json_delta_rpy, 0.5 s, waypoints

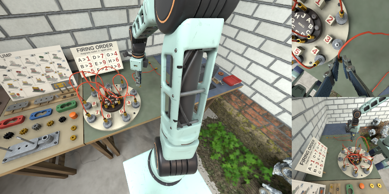R 480 -47 136, 2 3 -100, 80 -60 0, 14. Base. Camera -9 106 587, 60 -25 -76, -38 -92 0

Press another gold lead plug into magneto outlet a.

{"arm": {"position": {"x": 48.1, "y": 115.3, "z": -2.4}, "rotation": {"roll": 22.9, "pitch": -15.9, "yaw": 17.5}, "grip": 0.00}, "base": {"forward": 0.1, "left": -0.1, "turn_left": 0.0}}
